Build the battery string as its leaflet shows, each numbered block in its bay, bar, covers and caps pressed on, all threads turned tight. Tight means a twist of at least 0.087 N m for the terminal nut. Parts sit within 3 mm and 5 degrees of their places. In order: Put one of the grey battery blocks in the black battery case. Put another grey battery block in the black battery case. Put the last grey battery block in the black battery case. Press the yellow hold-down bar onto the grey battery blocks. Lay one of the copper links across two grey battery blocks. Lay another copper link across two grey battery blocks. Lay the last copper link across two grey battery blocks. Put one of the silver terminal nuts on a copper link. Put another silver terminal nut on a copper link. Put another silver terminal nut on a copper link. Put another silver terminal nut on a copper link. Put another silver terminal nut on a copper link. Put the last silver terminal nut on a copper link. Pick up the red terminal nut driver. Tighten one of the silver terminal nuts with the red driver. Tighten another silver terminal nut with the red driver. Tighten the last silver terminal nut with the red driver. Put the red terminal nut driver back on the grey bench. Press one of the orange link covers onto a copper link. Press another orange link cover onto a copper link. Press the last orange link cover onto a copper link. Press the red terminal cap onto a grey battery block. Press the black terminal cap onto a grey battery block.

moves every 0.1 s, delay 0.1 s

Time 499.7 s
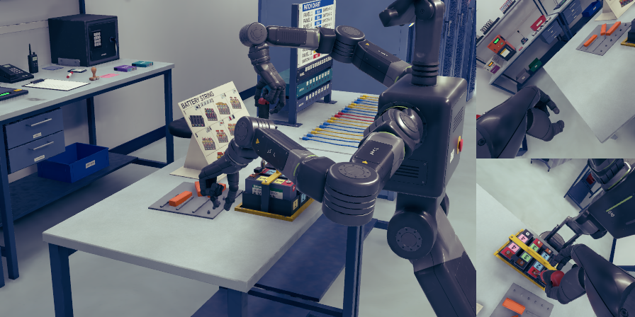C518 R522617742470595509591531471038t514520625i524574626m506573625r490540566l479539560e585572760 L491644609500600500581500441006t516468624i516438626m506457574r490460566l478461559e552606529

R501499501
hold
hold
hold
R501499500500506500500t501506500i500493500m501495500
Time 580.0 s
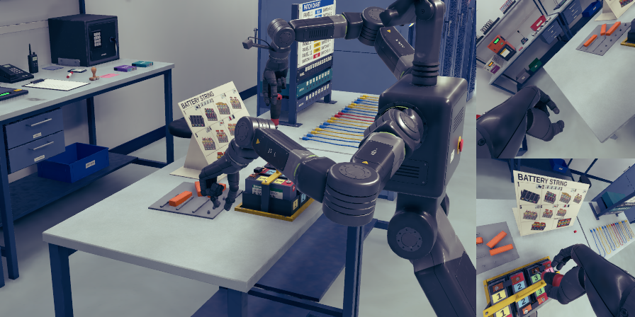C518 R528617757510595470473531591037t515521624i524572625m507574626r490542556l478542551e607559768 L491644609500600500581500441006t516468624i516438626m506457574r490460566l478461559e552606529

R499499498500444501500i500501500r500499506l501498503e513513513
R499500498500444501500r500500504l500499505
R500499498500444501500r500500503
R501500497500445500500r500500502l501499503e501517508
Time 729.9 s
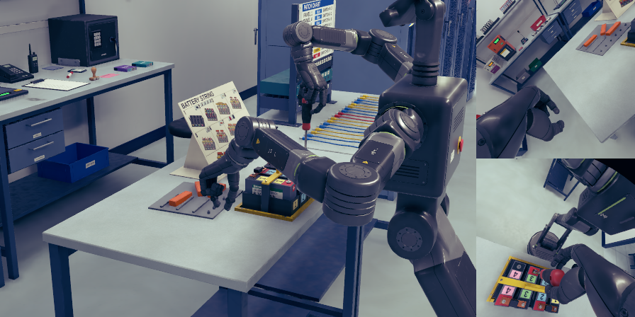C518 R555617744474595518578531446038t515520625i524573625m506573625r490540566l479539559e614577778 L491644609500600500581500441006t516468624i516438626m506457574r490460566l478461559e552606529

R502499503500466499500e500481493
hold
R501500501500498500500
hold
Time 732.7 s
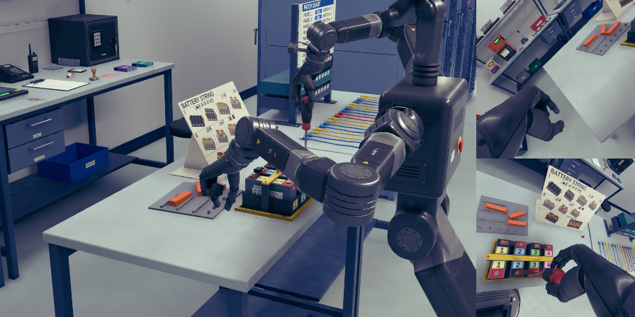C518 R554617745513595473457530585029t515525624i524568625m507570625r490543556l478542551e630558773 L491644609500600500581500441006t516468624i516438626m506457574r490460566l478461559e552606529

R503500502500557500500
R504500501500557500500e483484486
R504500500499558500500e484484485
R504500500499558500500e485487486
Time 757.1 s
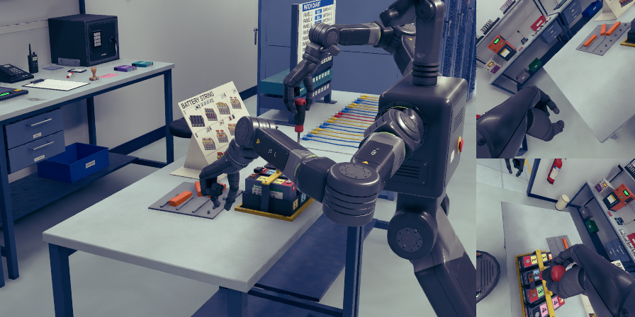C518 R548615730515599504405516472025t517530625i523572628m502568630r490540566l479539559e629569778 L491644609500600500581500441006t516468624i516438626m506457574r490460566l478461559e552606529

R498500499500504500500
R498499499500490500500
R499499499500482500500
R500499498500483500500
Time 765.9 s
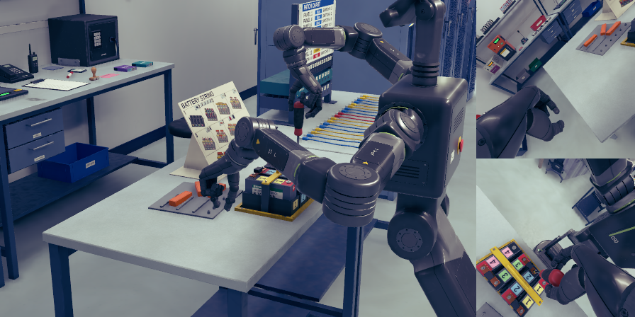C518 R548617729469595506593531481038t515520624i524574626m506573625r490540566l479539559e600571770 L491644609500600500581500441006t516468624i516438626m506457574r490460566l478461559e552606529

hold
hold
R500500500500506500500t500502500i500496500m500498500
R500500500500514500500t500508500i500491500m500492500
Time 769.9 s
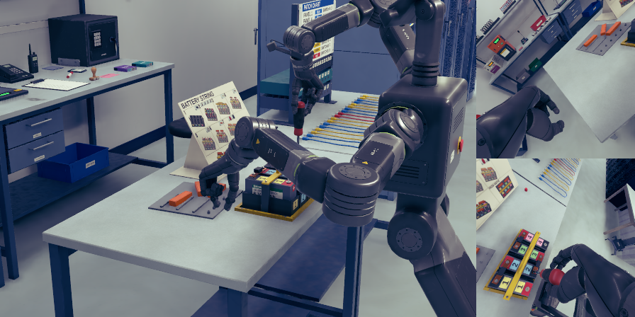C518 R547617730482595475554531578030t515524624i524568626m506569625r490543556l478542551e609544755 L491644609500600500581500441006t516468624i516438626m506457574r490460566l478461559e552606529

R497499501500442500500t500496500i500503500m500503500
R498499500500441500500t500498500i500504500m500503500r500498502l500499502
R498500499500441500500r500499504l500499503e514516520
R497500499500441500500r501497505l501498506
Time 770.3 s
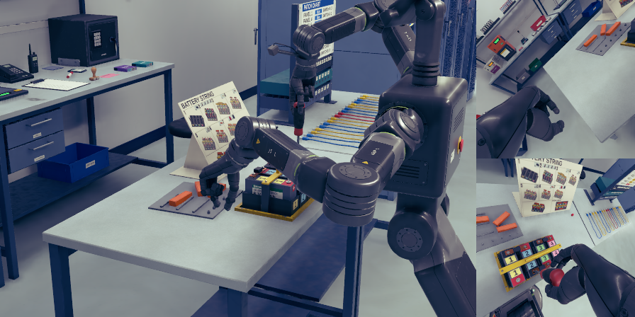C518 R546617729507595470480531593036t515521624i524572626m506573625r490542557l478541552e613549762 L491644609500600500581500441006t516468624i516438626m506457574r490460566l478461559e552606529

R497500498500441501500t500499500r500499506l501499503e513520519
R499500498500441501500r500500504
R500499497500440500500r500501503l500500502
R501499498500440500500r500500502e505521513
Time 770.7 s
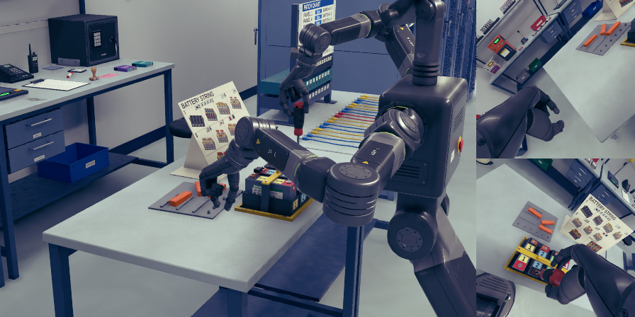C518 R546617729527595486416531545038t515520624i524573626m506573625r490541563l478540556e618557770 L491644609500600500581500441006t516468624i516438626m506457574r490460566l478461559e552606529

R501500498500442500500r500500502
R502500497500442501500l500500502
R502499498500441500500r500500501e494519508
R503499499500440500500
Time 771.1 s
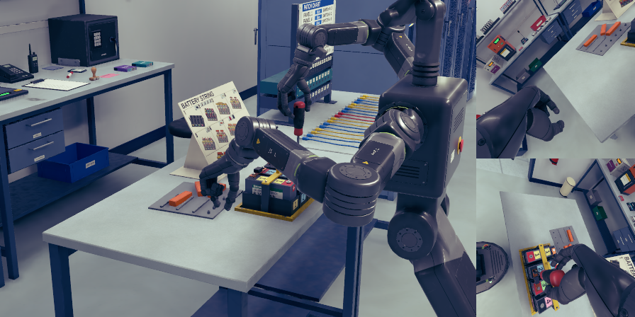C518 R546617728529595511411531467038t515520624i524573626m506573625r490541565l478540558e619566775 L491644609500600500581500441006t516468624i516438626m506457574r490460566l478461559e552606529

R504500499500440500500l501499501e486515502
R504500499500441500500e483513500
R504500500500440500500e480512498
R504499501500441500500e480508496
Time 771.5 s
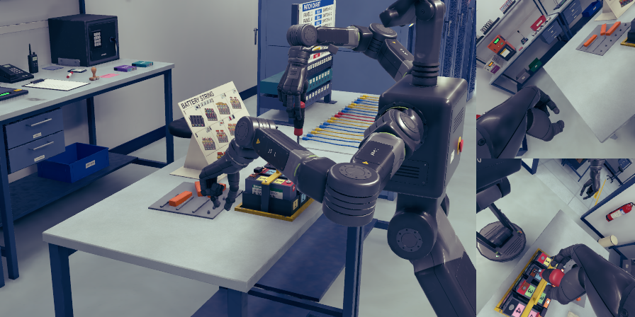C518 R547617728510595530468531411038t515520624i524573626m506573625r490540566l479539560e613572776 L491644609500600500581500441006t516468624i516438626m506457574r490460566l478461559e552606529

R505500502500441500500e479507494
R504500503500441500500e480507494
R504500503500440500500e480506493
R503499503500440500500e482505493
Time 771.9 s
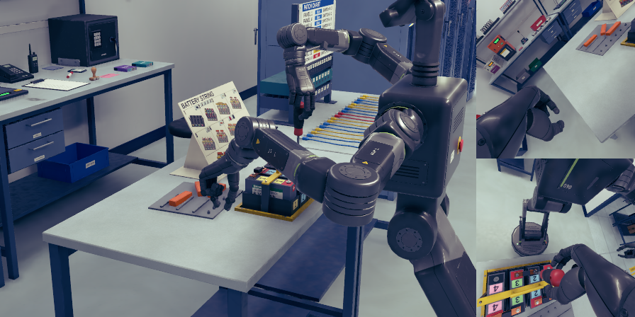C518 R547617729484595527547531418038t515520624i524573626m506573625r490540566l479539560e605576774 L491644609500600500581500441006t516468624i516438626m506457574r490460566l478461559e552606529

R502500504501442500500e487494491
R501500505501446500500e495479489
R502499503501465500500e500479492
hold
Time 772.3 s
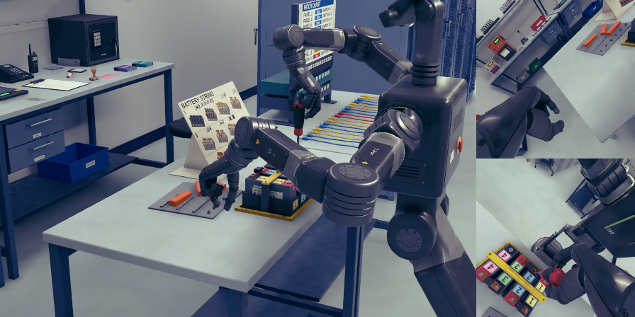C518 R547617729470595508592531477038t515520624i524573626m506573625r490540566l479539560e600573771 L491644609500600500581500441006t516468624i516438626m506457574r490460566l478461559e552606529

R501499501500498500500
hold
hold
R501500500500506500500t500503500i500496500m500497500
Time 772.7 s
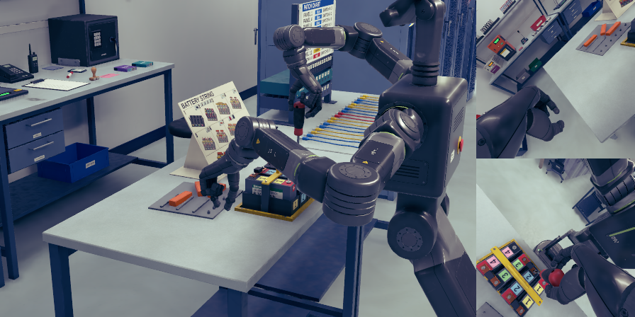C518 R548617729469595506593531482038t515520624i524573626m506573625r490540566l479539560e600571770 L491644609500600500581500441006t516468624i516438626m506457574r490460566l478461559e552606529

R501500500500514500500t500509500i500491500m500492500
R500500499500532500500t500504500i500496500m500497500e507496502
R500499498500549500500t501506499i499498499m500499499r500500499l500500499
R499499498500559500500t502512497i499497498m500497498r500500497l500500497e516494505
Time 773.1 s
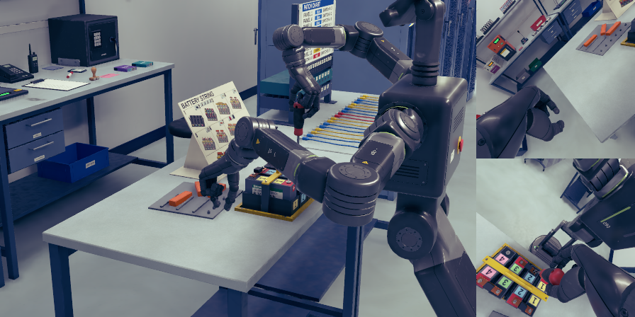C518 R547617729473595516582531452031t514523625i524568626m506569626r490540566l479539560e601570770 L491644609500600500581500441006t516468624i516438626m506457574r490460566l478461559e552606529

R499499499499560500500t502514496i499494498m500494498l501500497
R498499499499560501500t502512497i499493498r500500497e521493506
R498499499500559501500t501512497i499491498m500492498r500500497l501501497
R498499500500560501500e523488503
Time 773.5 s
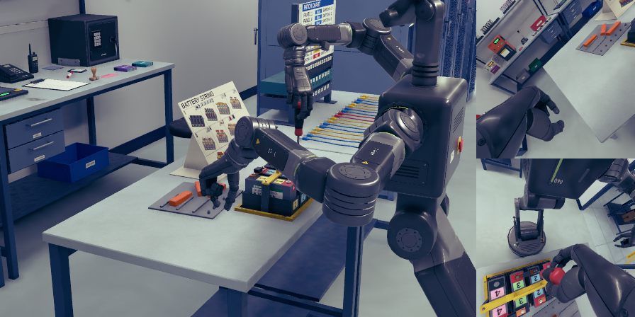C518 R547617728495595531517531407029t515526624i524569625m506570625r490540562l479539557e608568772 L491644609500600500581500441006t516468624i516438626m506457574r490460566l478461559e552606529

R497499500499560501500r500500497l500500498
R497499502500560501500t502513497i499493499m500493498r500500497l500500498e522484499
R498499503500559500500
R498499503500561500500e518477491
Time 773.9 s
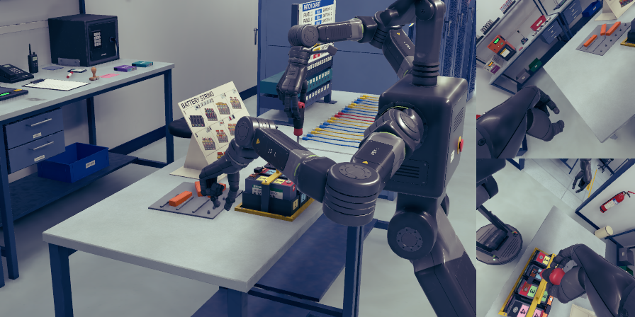C518 R547617728520595524439531427029t515525624i524568625m506569625r490540559l479540553e616563773 L491644609500600500581500441006t516468624i516438626m506457574r490460566l478461559e552606529

R499499503500560500500r500501498l500501498
R499499504500559500500e510471483
R500499504500559500500e505469479
R500499504500559500500r499501499l500501499e499477482
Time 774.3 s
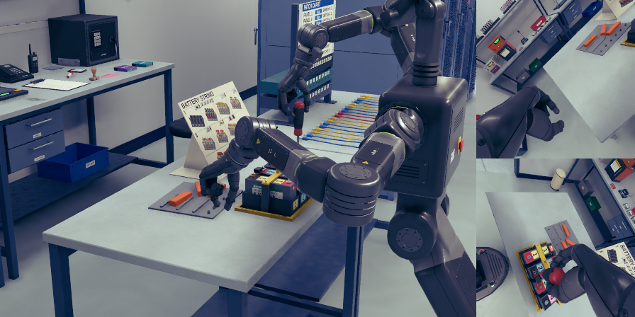C518 R546617729531595500405531499029t515525624i524568625m506569625r490541557l479541551e622553768 L491644609500600500581500441006t516468624i516438626m506457574r490460566l478461559e552606529

R501499504500558500500e491496494
R502499504500558500500e485504499
R502499505500560500500r500502499e483501495
R503499504500560499500e483490485
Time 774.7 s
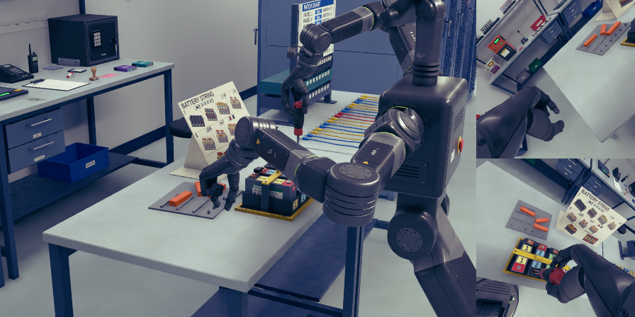C518 R546617729520595477436531570029t515525624i524568625m506569625r490542556l478542551e620549764 L491644609500600500581500441006t516468624i516438626m506457574r490460566l478461559e552606529

R504499502499561499500e481492486
R504499501499560500500e481493487
R504500501500560500500e483492485
R504500501500560499500e485489481
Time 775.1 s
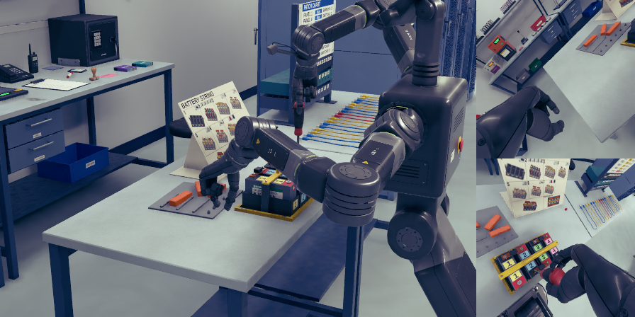C518 R547617730495595470513531594029t515525624i524568625m506569625r490543555l478542551e613546759 L491644609500600500581500441006t516468624i516438626m506457574r490460566l478461559e552606529

R504499500499557499500e488491483
R503499500499538500500
hold
hold
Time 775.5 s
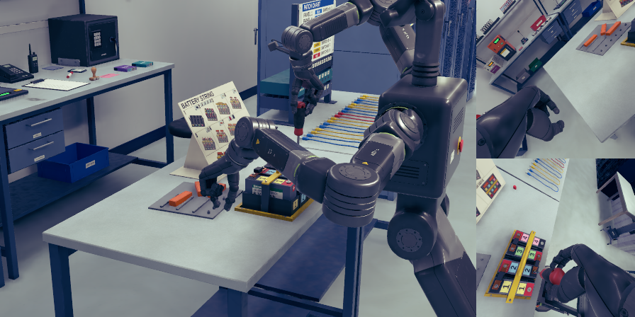C518 R547617729478595479569531566029t515525624i524568625m506569625r490543555l478542551e608542753 L491644609500600500581500441006t516468624i516438626m506457574r490460566l478461559e552606529

hold
hold
hold
hold
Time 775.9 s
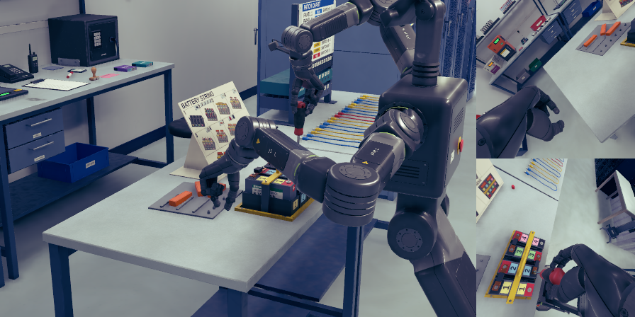C518 R547617730478595479569531566029t515525624i524568625m506569625r490543555l478542551e608542753 L491644609500600500581500441006t516468624i516438626m506457574r490460566l478461559e552606529

hold
hold
R500499501500495500500t501511497i499494498m500494498
R500499501500486500500t501505499i499498499m500498499
R499500502500468500500t500499500i500501500m500501500
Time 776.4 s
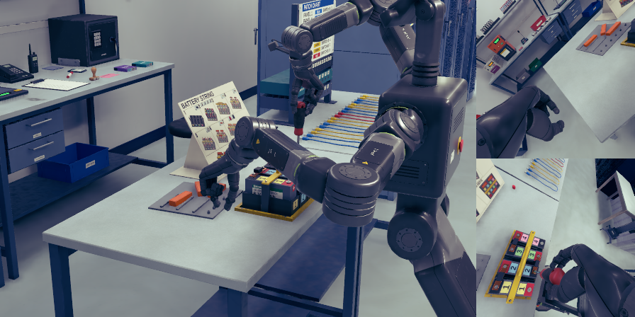C518 R547617730479595478567530568029t515525624i524568625m506569625r490543555l478542551e608542753 L491644609500600500581500441006t516468624i516438626m506457574r490460566l478461559e552606529

R498500502499451501500t500499500e511508515
R497499502499442501500t500498500i500501500m500502500
R497499501500440500500t500498500i500502500m500503500
R497500500501441500500t500498500i500503500m500503500e513516520
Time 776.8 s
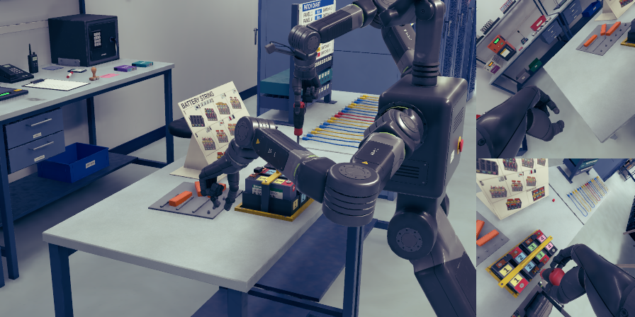C518 R546617730495595469514531594033t515523624i524570625m506571625r490543555l478542551e612545759 L491644609500600500581500441006t516468624i516438626m506457574r490460566l478461559e552606529

R497499498500440500500
R498499497500441500500i500502500r500499502l500499501e514520520
R499500498500440501500
R499500498500440501500r500498505l501498505e510522518
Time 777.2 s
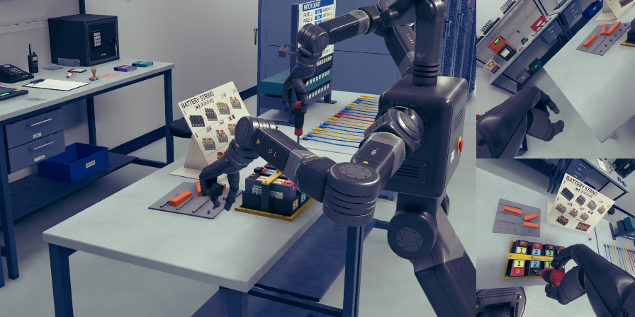C518 R546617729521595477438531572037t515521624i524573625m506573625r490543556l478541551e617553767 L491644609500600500581500441006t516468624i516438626m506457574r490460566l478461559e552606529

R500499498500441500500l501499504
R501499497500440500500r500499506l501499506
R502500497500440500500i499500500r500499505e499521510
R503500498500440500500r500499504l500500504
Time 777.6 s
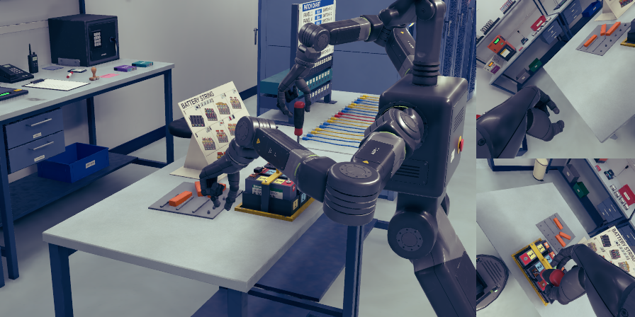C518 R546617728531595500405531499038t515521624i524573625m506573625r490541561l479539556e619563774 L491644609500600500581500441006t516468624i516438626m506457574r490460566l478461559e552606529

R503500498500441500500r500500502l500500502
R504499499500439500500r500500501e486515503
R504500499500439500500r500500501e483512500
R504500500500440500500e481511498
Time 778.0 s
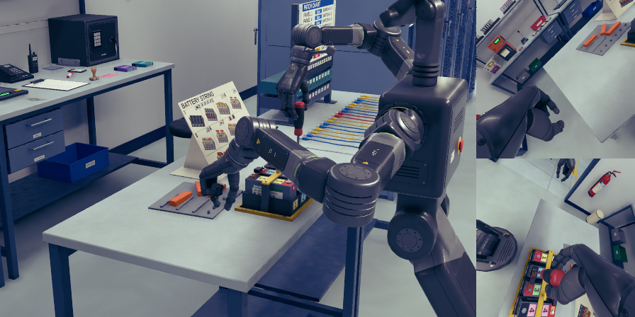C518 R547617728520595524440532427038t515521624i523574625m506573625r490540565l479539559e615570776 L491644609500600500581500441006t516468624i516438626m506457574r490460566l478461559e552606529

R504500501500441500500e479512497
R504499502500441500500e479509495
R504499503500441500500e479505493
R503500503500440500500e480505493
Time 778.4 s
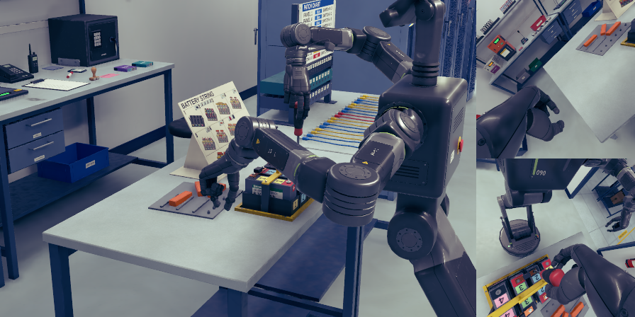C518 R547617728494595531517531407038t515521624i523574625m506573625r490540566l479539560e607575775 L491644609500600500581500441006t516468624i516438626m506457574r490460566l478461559e552606529

R503500503500440500500
R502500504500440500500e486495491
R502499505501445500500e495477488
R502499503501465500500e500478491
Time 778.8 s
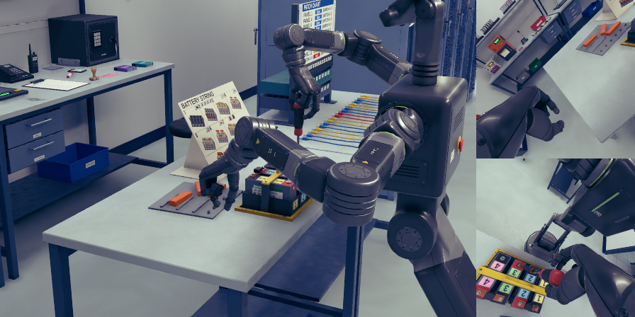C518 R547617729472595515583531453038t515521624i523574625m506573625r490540566l479539560e600576772 L491644609500600500581500441006t516468624i516438626m506457574r490460566l478461559e552606529

R502499502500486499500
hold
hold
hold
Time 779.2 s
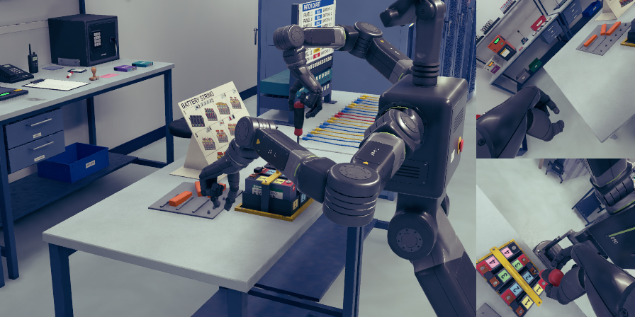C518 R548617729470595506593530482038t515521624i523574625m506573625r490540566l479539560e600571770 L491644609500600500581500441006t516468624i516438626m506457574r490460566l478461559e552606529

hold
R501499500500506501500t500505500i500494500m500495500
R501499499500514501500t500511500i500489500m500489500
R500500499500532500500t500505500i500494500m500494500e506495501
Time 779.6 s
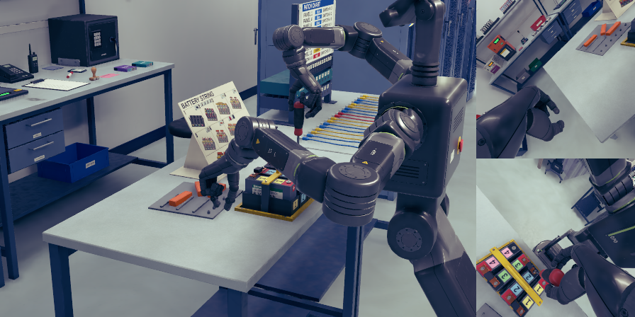C518 R548617729470595507593531479036t515522624i523572625m506573625r490540566l479539560e600571770 L491644609500600500581500441006t516468624i516438626m506457574r490460566l478461559e552606529

R500500498500549500500t500504499i500499499m500500499r500500499l500500499
R499500498500558500500t501510497i499498498m500500498r500500497l500500497e515495505
R499500499499559500500t502514496i499496498m500497498l501500497
R498499499499560500500i499494499m500495499r500500497e520492505
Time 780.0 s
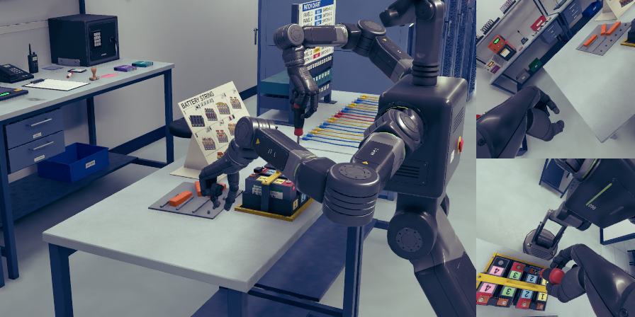C518 R547617729480595524563531429028t514526624i524568625m506569625r490540565l478539558e604569771 L491644609500600500581500441006t516468624i516438626m506457574r490460566l478461559e552606529

R498499499500561501500i499493499m500493499r500500497l501501498
R498499500500560501500t502511498l501500498e523488503
R497499501500559500500r500500497l500500498
R497499502500560500500t502512497r500500497l500500498e521484498
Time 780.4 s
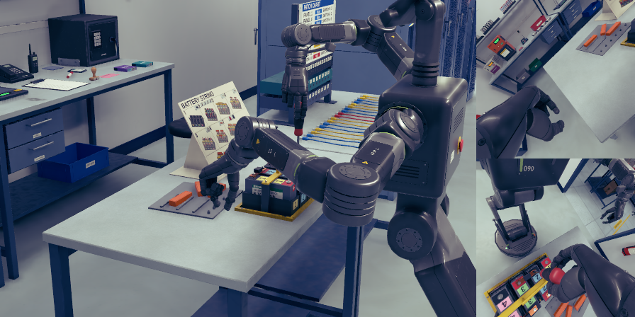C518 R547617728505595531486531406027t515527624i523568625m506568625r490540561l479540555e612565773 L491644609500600500581500441006t516468624i516438626m506457574r490460566l478461559e552606529

R498500502500559501500
R498500503500559501500r500501498l500501498e518478491
R499499504500559500500
R499499504500560500500e509471482
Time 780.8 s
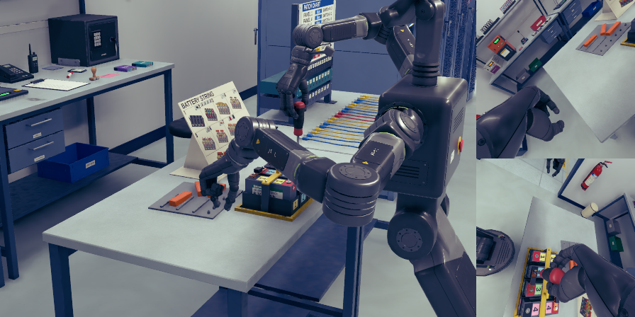C518 R546617728526595516419531450026t515527624i523568625m506568625r490540558l479540553e620558771 L491644609500600500581500441006t516468624i516438626m506457574r490460566l478461559e552606529

R499500504500560500500r499501498l500501499e505469478
R500500504500559500500e499476480
R501500504500558500500e491495493
R502500504500559500500r500502499l500501499e484508503
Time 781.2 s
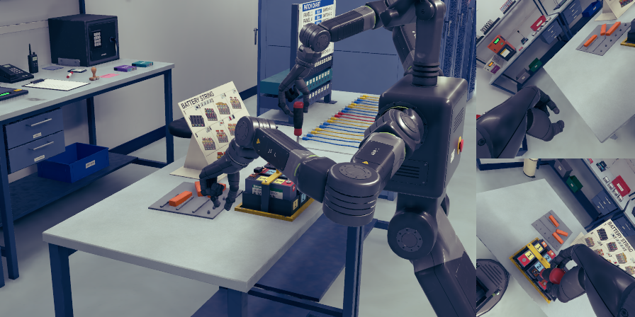C518 R546617729529595491409531529026t515527624i523568625m506568625r490541557l478541552e623547763 L491644609500600500581500441006t516468624i516438626m506457574r490460566l478461559e552606529

R502500505499560500500e483501496
R503500505499561499500e481496491
R504500502500560499500e481492486
R504500501500560499500e482489483
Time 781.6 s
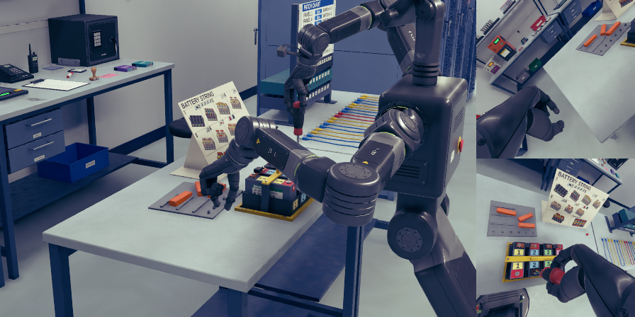C518 R546617730511595471463531588026t515527624i523568625m506568625r490543556l478542551e617547762 L491644609500600500581500441006t516468624i516438626m506457574r490460566l478461559e552606529

R504500501499560500500e484487480
R504500500499560500500e486488481
R504500500499557500500e488491483
R503500500500538499500
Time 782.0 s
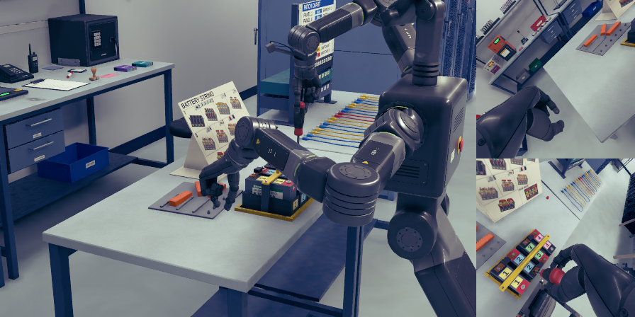C518 R547617729485595473543531585027t515526624i523568625m506568625r490543556l478542551e610542755 L491644609500600500581500441006t516468624i516438626m506457574r490460566l478461559e552606529

R501500501500515500500
hold
hold
R501500501499499500500
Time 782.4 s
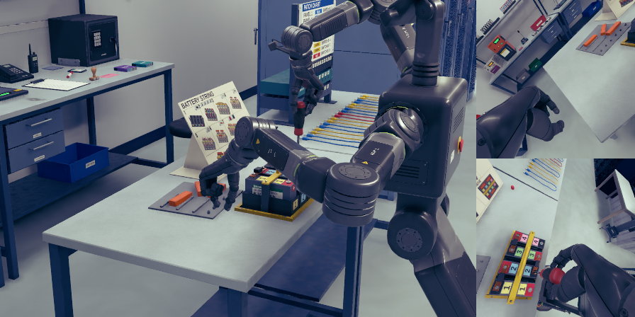C518 R547617730477595480569531565026t515527624i523568625m506568625r490543556l478542551e608541752 L491644609500600500581500441006t516468624i516438626m506457574r490460566l478461559e552606529

hold
R500500501499497500500t502507499i500497499m500497499
R500500501500492500500t500501500i500499500m500499500
R499500502500480500500t500499500i500501500m500501500
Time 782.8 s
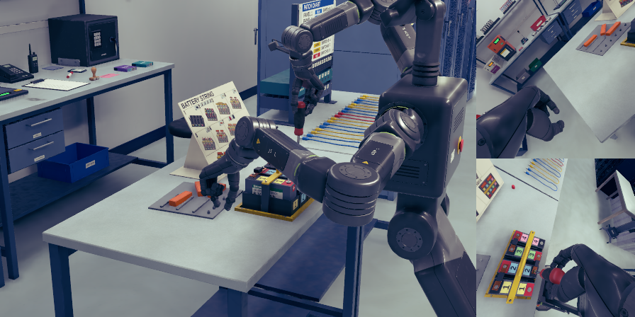C518 R547617730478595478568531567027t515526624i523568625m506568625r490543556l478542551e608541752 L491644609500600500581500441006t516468624i516438626m506457574r490460566l478461559e552606529

R498499502500461500500t499499500i500502500m500502500
R497499502500446501500t500498500i500502500m500503500e512510516
R497500501500441501500t500498500i500503500m500503500
R497499500500441500500t500497500m500503500e514514520
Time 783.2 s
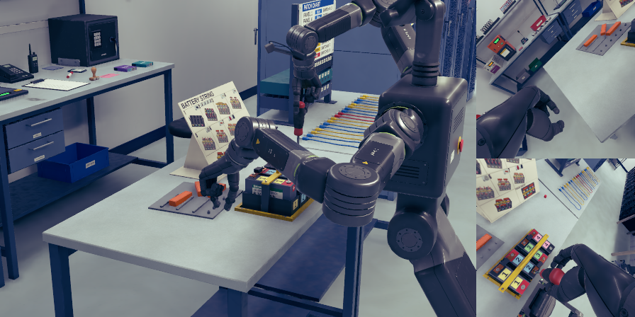C518 R546617730491595470527531591031t515524624i524570625m506570625r490543556l478542551e611544757 L491644609500600500581500441006t516468624i516438626m506457574r490460566l478461559e552606529

R497499499500440500500i500502500r500499502l500499501
R497499498500441500500e514519522
R498500498500440500500l501497503
R499500498500440500500t500499500r500498506l501497503e511522519
